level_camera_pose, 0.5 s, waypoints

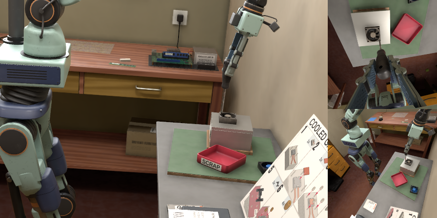R 241 433 1644, -26 97 -4, 12 -1 -99, 30. Base. Camera 708, 3 34 94, 100 -8 0
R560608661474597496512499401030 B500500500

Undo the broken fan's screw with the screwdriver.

R560608661480597484559499419000
